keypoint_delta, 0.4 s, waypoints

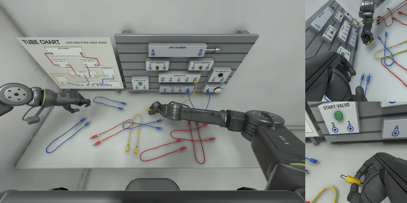R -21 565 375, -72 69 -2, 16 19 97, 1, tips 14 29 90, 15 48 91, 6 38 53, -8 36 48, -18 35 43. L -305 418 291, 7 98 16, -87 14 -47, 14, tips 14 -21 91, 14 -58 91, 5 -36 63, -8 -34 56, -18 -33 50. Base. Head 0 52. Camera 614, 0 78 62, 100 0 0

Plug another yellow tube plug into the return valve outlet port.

R612502471455431525457441511t502515493i503486491m500500500r500499501l500500500 L501500500494501498502500503t500501500i500500500m500500500r500500499l501500499 B500500500 E500499
